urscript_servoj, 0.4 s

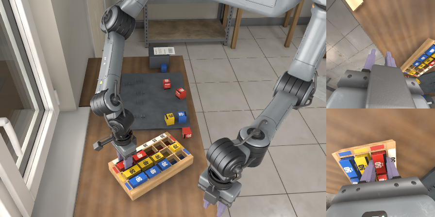R joints 36 22 -71 59 -55 -37 -60, 428 -169 57, 0 -1 -100, -24 -97 1, 34. L joints 5 -2 1 92 -21 -97 20, 460 214 204, 0 0 -100, 0 -100 0, 30. Torso joints 623. Base. Camera 895 374 946, -59 -46 -66, -63 78 1
servoj([0.6307, 0.3862, -1.2401, 1.0319, -0.9558, -0.6393, -1.0392]) # right
rq_move(164) # right
servoj([0.0917, -0.0406, 0.0250, 1.5975, -0.3674, -1.6955, 0.3463]) # left
rq_move(173) # left
set_torso([0.623])
set_base([0.000, 0.000, 0.0000])

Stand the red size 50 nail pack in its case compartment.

rq_move(123) # right
servoj([0.0918, -0.0402, 0.0241, 1.5975, -0.3672, -1.6952, 0.3470]) # left
set_base([0.000, 0.000, -0.0002])
